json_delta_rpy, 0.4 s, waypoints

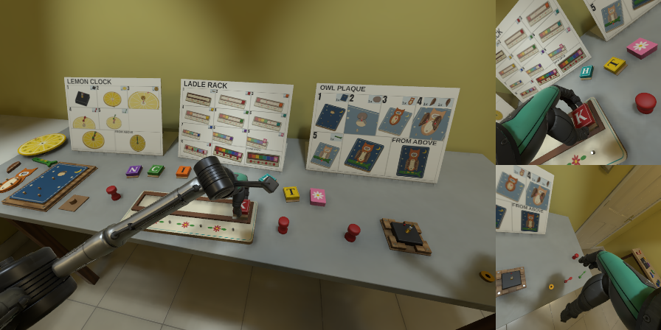R 421 -412 270, -1 0 -100, 69 -72 -1, 96, tips 15 -12 123, 21 106 124, 4 106 125, -13 107 122, -28 104 102. L 504 121 50, -1 -3 -100, -100 -4 1, 40, tips 15 -20 124, 24 -75 125, 6 -75 125, -10 -42 56, -22 -41 51. Base. Head 11 32. Camera 149 17 494, 76 17 -63, 20 -98 -3

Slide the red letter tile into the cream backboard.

{"right": {"position": {"x": 0.0, "y": 0.1, "z": 0.1}, "thumb": {"thumb_x": -0.1, "thumb_y": 0.0, "thumb_z": 0.0}}, "left": {"position": {"x": -0.8, "y": 3.4, "z": -10.0}, "rotation": {"roll": -0.6, "pitch": 0.0, "yaw": 0.0}, "grip": 0.26, "thumb": {"thumb_x": 0.7, "thumb_y": -10.8, "thumb_z": -1.2}, "index": {"index_x": -0.5, "index_y": 5.2, "index_z": -0.9}, "middle": {"middle_x": -0.1, "middle_y": 4.5, "middle_z": -1.4}, "ring": {"ring_x": -0.9, "ring_y": -1.5, "ring_z": -0.6}, "little": {"little_x": 0.4, "little_y": 0.2, "little_z": 0.2}}, "head": {"pan": 0.1, "tilt": -0.1}}
